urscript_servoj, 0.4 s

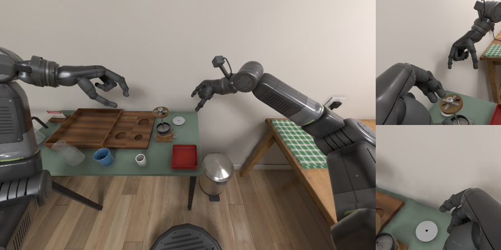R joints 85 48 -64 101 75 -58 64, 579 -116 192, -1 61 -79, 100 1 0, 61, tips 15 -5 124, 15 98 125, 6 44 74, -10 40 66, -22 39 59. L joints 64 29 -9 100 87 -94 4, 497 145 279, -6 -51 -86, -63 69 -37, 33, tips 15 -23 124, 24 -70 125, 6 -71 125, -10 -40 65, -21 -39 59. Torso joints 212. Base. Camera 140 -13 499, 69 -12 -71, -15 -99 2
servoj([1.4793, 0.8428, -1.1121, 1.7622, 1.3170, -1.0157, 1.1175]) # right
rq_move(94) # right
set_thumb([0.015, -0.005, 0.124]) # right
set_index([0.015, 0.098, 0.125]) # right
set_middle([0.006, 0.044, 0.074]) # right
set_ring([-0.010, 0.040, 0.066]) # right
set_little([-0.022, 0.039, 0.059]) # right
servoj([1.1243, 0.5115, -0.1503, 1.7497, 1.5255, -1.6394, 0.0667]) # left
rq_move(169) # left
set_thumb([0.015, -0.023, 0.124]) # left
set_index([0.024, -0.070, 0.125]) # left
set_middle([0.006, -0.071, 0.125]) # left
set_ring([-0.010, -0.040, 0.065]) # left
set_little([-0.021, -0.039, 0.059]) # left
set_torso([0.212])
set_base([0.000, 0.000, 0.0000])

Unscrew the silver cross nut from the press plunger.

servoj([1.4794, 0.8436, -1.1117, 1.7635, 1.3173, -1.0158, 1.1182]) # right
set_little([-0.021, 0.039, 0.059]) # right
servoj([1.2891, 0.3830, -0.3893, 1.5511, 1.4274, -1.6952, -0.1786]) # left
rq_move(161) # left
set_thumb([0.015, -0.021, 0.124]) # left
set_index([0.024, -0.073, 0.125]) # left
set_ring([-0.010, -0.040, 0.066]) # left
set_little([-0.021, -0.039, 0.060]) # left
